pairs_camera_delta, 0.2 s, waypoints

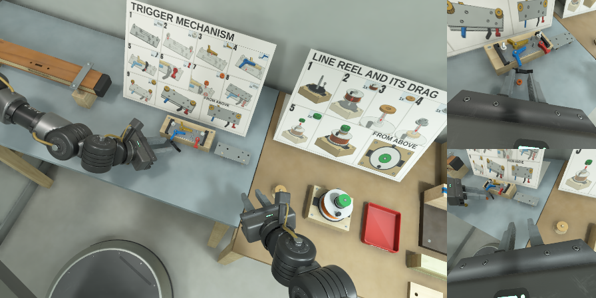R 69 117 721, -28 -42 86, 95 -23 20, 26. L -174 -10 873, 61 -11 79, 53 79 -30, 27. Base. Camera 843, 9 -41 -91

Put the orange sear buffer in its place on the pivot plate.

R: position x=+0 y=+0 z=+0 | L: position x=-1 y=+4 z=+9 | base forward=+0 left=+0 turn_left=+0.0
